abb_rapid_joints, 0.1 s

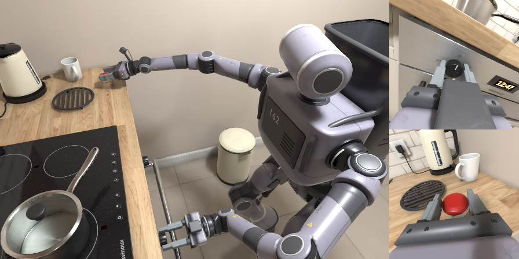R joints 91 54 -101 38 -91 9 9, 700 -641 972, 92 -30 -24, -31 -95 0, 61. L joints 79 28 -122 97 -24 -79 140, 590 155 808, 100 0 -1, 0 -97 25, 41. Torso joints 261. Camera 615 562 1593, -22 -73 -65, -96 29 0
T_ROB_R: MoveAbsJ [91.5,54.0,-101.0,37.9,-90.8,8.9,9.3], vmax, fine, tool0;
T_ROB_R: g_MoveTo 60.5;
T_ROB_L: MoveAbsJ [79.2,28.2,-122.3,97.2,-23.8,-78.8,139.6], vmax, fine, tool0;
T_ROB_L: g_MoveTo 40.8;
Set_torso [261.3];

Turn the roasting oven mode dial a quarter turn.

T_ROB_R: MoveAbsJ [95.4,51.5,-115.3,37.3,-106.1,8.9,35.6], vmax, fine, tool0;
T_ROB_R: g_MoveTo 50.6;
T_ROB_L: MoveAbsJ [79.7,28.0,-122.5,97.0,-23.4,-78.8,139.8], vmax, fine, tool0;
T_ROB_L: g_MoveTo 30.5;
Set_torso [256.7];
